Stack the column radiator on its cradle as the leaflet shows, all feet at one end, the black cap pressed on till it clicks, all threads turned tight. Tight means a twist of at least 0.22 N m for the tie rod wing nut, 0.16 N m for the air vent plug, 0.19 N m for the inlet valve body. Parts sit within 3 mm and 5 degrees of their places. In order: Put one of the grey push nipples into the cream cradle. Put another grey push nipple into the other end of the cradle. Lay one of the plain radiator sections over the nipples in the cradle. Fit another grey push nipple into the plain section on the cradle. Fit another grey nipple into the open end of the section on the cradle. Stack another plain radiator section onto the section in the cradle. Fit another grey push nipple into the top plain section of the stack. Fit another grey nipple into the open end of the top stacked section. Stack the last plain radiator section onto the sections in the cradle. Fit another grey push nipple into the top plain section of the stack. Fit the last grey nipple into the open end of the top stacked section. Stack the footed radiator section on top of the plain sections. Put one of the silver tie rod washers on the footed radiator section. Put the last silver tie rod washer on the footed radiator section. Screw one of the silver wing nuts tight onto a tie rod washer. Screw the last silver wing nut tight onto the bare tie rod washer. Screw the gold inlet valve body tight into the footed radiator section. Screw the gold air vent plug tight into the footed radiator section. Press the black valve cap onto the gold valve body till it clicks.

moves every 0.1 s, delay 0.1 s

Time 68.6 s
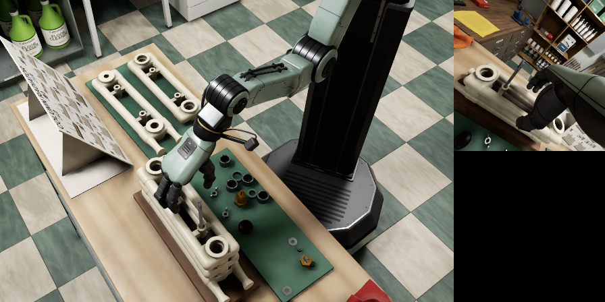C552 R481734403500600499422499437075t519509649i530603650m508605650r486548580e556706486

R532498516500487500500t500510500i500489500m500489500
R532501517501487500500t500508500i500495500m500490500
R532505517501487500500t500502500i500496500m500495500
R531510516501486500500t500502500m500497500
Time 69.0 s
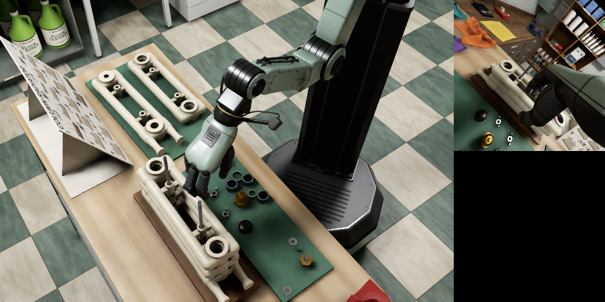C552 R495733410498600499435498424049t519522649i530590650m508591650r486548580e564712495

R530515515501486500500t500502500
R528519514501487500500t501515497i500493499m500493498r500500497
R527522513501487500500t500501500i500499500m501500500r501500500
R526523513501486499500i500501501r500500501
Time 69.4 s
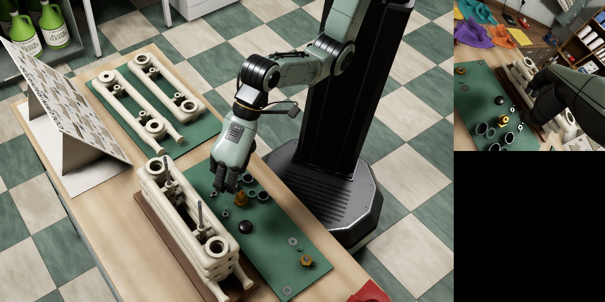C552 R508738417497600500452498412040t520527648i530586649m508586649r486548579e573716504

R526523513501487499500m500503501
R525524513501487500500
R524526512500488500500
R520525510500490500500
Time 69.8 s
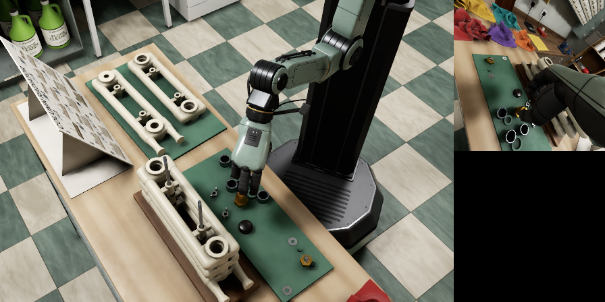C552 R519749423496600501471500404043t519525649i531587650m508588650r486548580e580719513

R515524507501492500500
R509521504
R503516502500499499500
R501510501
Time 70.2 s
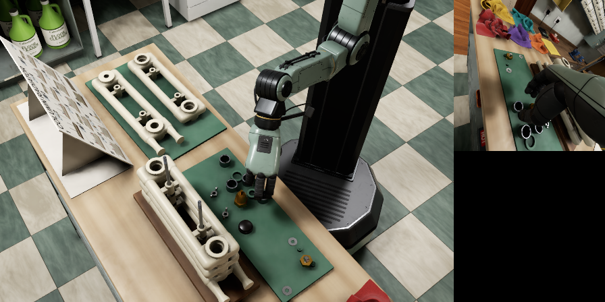C552 R526759426496600501482500402044t519525649i531587650m508588650r486548580e585720518

R500504500
hold
hold
hold
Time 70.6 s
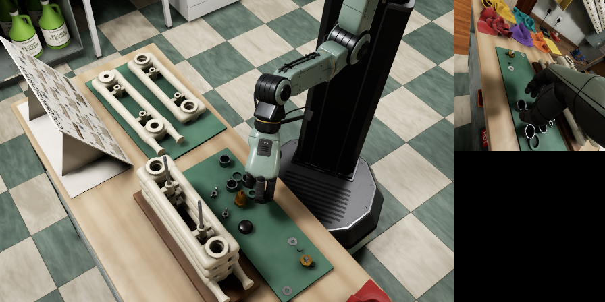C552 R526762426497600501483500402044t519525649i531587650m508588650r486548580e586720519

hold
hold
R499501499
R499501498
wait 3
R500509500
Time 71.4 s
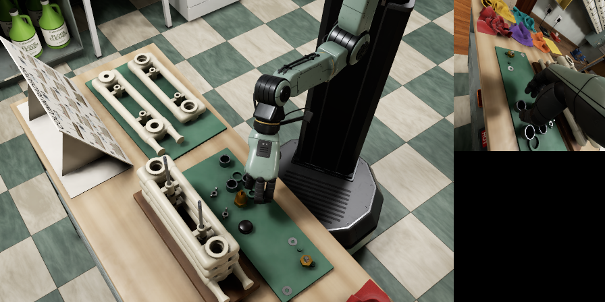C552 R526762426497600501483500402044t519525649i531587650m508588650r486548580e585720518

R500518500
R500520500
R499516500499499501500t500503500i500497499m500499500
R500510500t500506500i500493499m500496500
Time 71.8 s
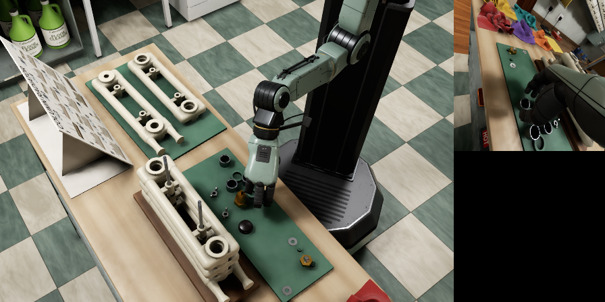C552 R526768426497600501483500402044t519525649i531587650m508588650r486548580e586720519

R500504500i500494500m500496500
R500501500t500505500m500496500
Rt500504500i500496500m500496500
Rt500504500i500495500m500496500
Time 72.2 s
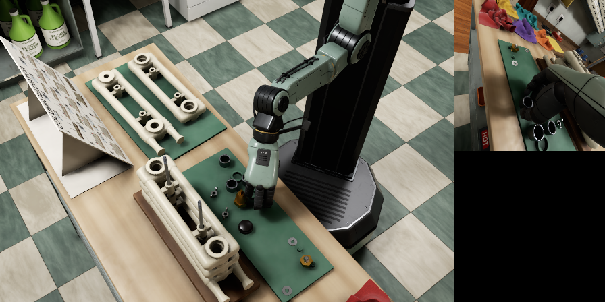C552 R526771426496600500483499401033t519531649i530581650m508583649r486548580e586720519

Rt500504500i500495500m500496500
Rt500499500i500499500m500496500
Rm500496501
Rt500502499i500498499m500501500
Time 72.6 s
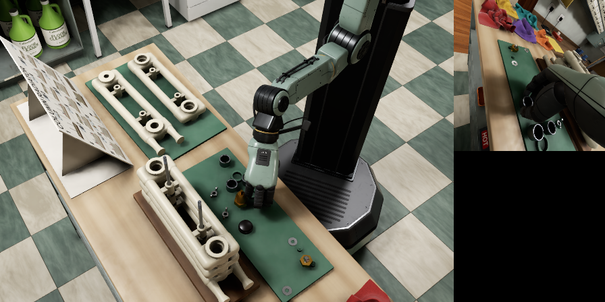C552 R526771426496600500483499401027t519532649i531578650m508578650r486548580e586720519

Rt501511498i500494499m500498499r500500498
Rt501516496i499492498m500496497r500500496
R500498500m500494498
R500490499500501500500t501513497r500500496
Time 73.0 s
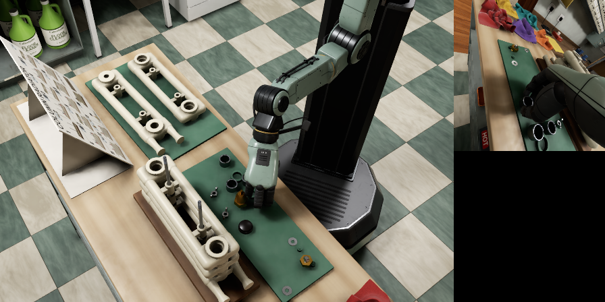C552 R526771426496600500483499401023t520535648i531577650m508578649r486548577e586720519

R498480495500502500500i499492498r500500497
R494471485500506500500t501513497m500494498r500500497
R491467475501510500500t501514497r500501497
R488466468501513500500t501515496i498491497r500501497
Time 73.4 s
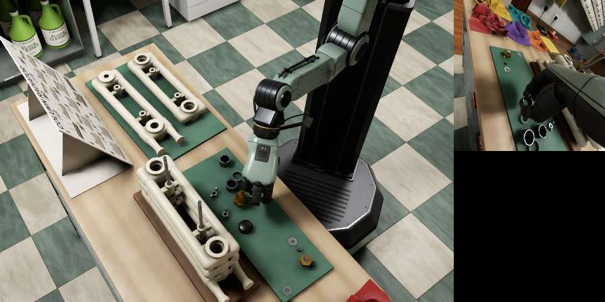C552 R524761421496600500477499403023t520535648i531576650m508578650r486548573e584720517

R486467463500515500500t502517495i498490497m500493497r500501497
R485467462500516500500t502518495m500492497r500501497
R485467462500515501500r500501497
R485468462500515501500r500501498
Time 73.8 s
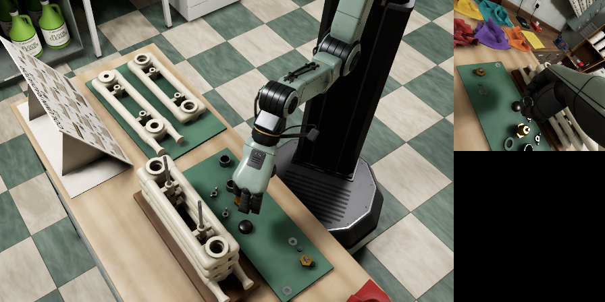C552 R518747405497600502455500411023t520535648i531576650m508578649r486550569e576717503

R485469462500516501500m499492497r500502499
R483470461500516501500
R480473460500515501500
R476478461499515500500
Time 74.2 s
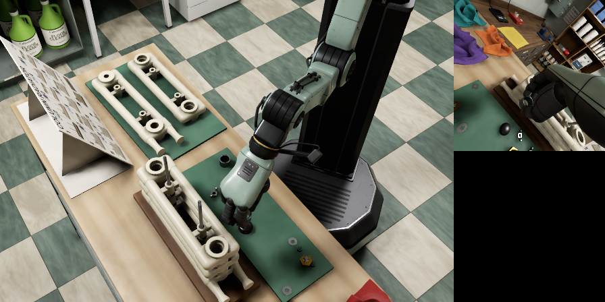C552 R511734388496600503435500424023t520535648i531576650m508577649r486552568e569709485

R472484464499515500500
R471493473499513500500
R474501483499510500500
R483510492499506501500
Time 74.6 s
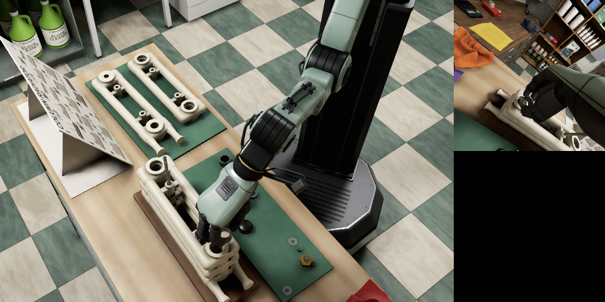C552 R498729373499600504420501441023t520535648i531576650m508577649r486552568e560695466

R493513498
R499510501
hold
hold
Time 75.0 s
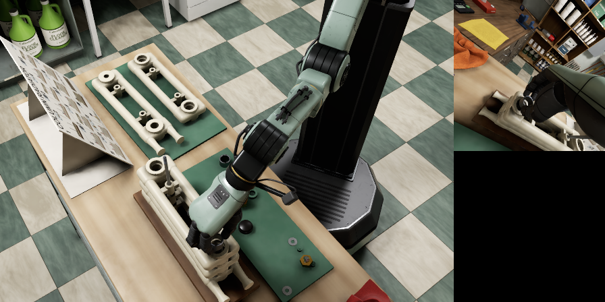C552 R496732373498600503418500442023t520535648i531576650m508577649r486552568e559695466

hold
hold
R501503500
R502505500
R501506500
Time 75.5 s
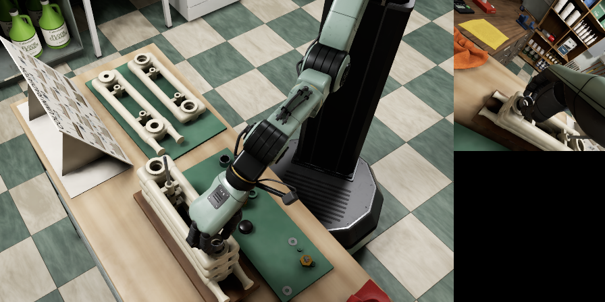C552 R496733373498600503419500442023t520535648i531576650m508577649r486552568e560695466

R500506499
R500506500
R500506500
hold
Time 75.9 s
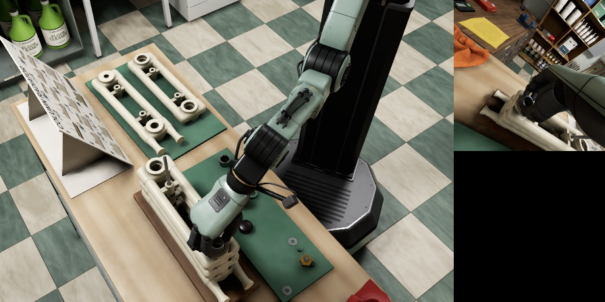C552 R496736373498600503419500442023t520535648i531576650m508577649r486552568e560696467

hold
hold
R500501500t501509498i499495499m500496499
Rt500501500i500499500m500499500
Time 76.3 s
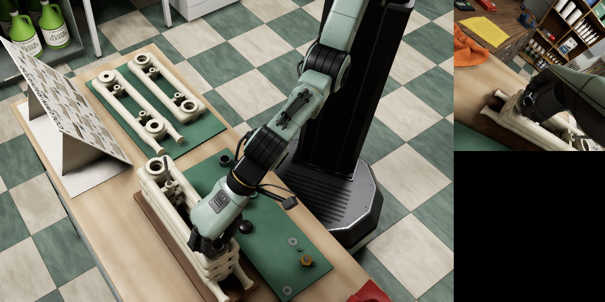C552 R496737373498600503419500442023t520535648i531576650m508577649r486552568e560696467

Rt500499500i500501500m500501500
hold
Rt500500499i500501500m500501500
R500498501t500502500i500499500m500499500
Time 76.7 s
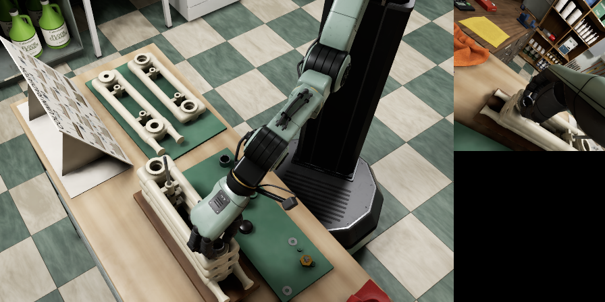C552 R496737373498600503419500442026t519533649i531578650m508579650r486552568e560696467

R503491502t500498500i500503500m500503500
R507483504t500494500i500508499m500507499r500498503
R517483512500500501500t500490499i499511499m500510499r500497507
R527489523500499501500t500493500i500507500m500506500r500497508
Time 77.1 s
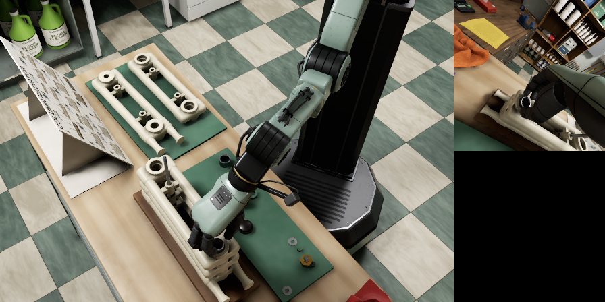C552 R498733373497600502419499442032t519531649i531581650m508582649r486552568e561696467

R527499536t500497500r500499507
R521506546501499500500r500499505
R510513551r500500503
R501518553500500499500r500500502
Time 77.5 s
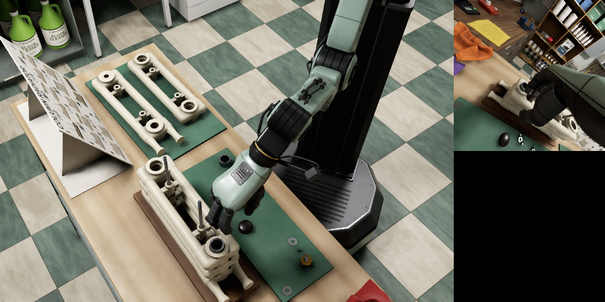C552 R508731388495600502419497441045t519524648i531588650m508588649r486549578e568706480

R496520552
R494519552
R493519552501501498500
R493519552500501498500
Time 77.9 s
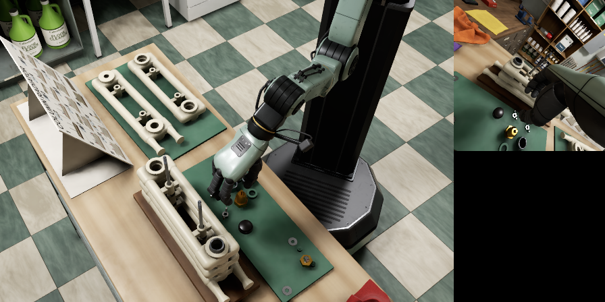C552 R507739411496600501419497441045t519524648i531588650m508588649r486549580e574715498

R492519552
R492519552500501499500
R492519551
R493520550500501499500
